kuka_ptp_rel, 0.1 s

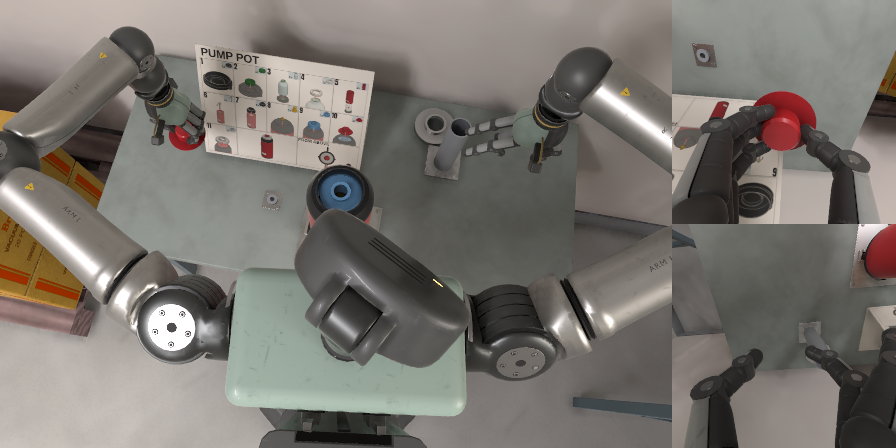R joints 143 56 -131 120 -82 26 63, 443 -332 333, 0 -1 -100, 15 99 -1, 49, tips 0 -34 145, 23 102 129, 0 32 147, -23 103 129. L joints 111 58 -119 96 -76 10 29, 534 391 199, 2 -2 -100, 13 99 -2, 38, tips 0 25 144, 23 -19 145, 0 -30 147, -23 -20 145. Torso joints 727. Base. Camera 0 15 1225, 30 1 -95, 5 -100 0

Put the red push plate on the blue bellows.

R: PTP_REL {A1 -0.17, A2 0.05, A3 -0.06, A4 0.05, A5 0.14, A6 -0.19, A7 0.05}
R: GRIP(49.0)
L: PTP_REL {A1 3.11, A2 -0.52, A3 -1.30, A4 3.88, A5 -0.09, A6 1.13, A7 3.88}
L: GRIP(22.8)
SET_torso({t1 1.5})
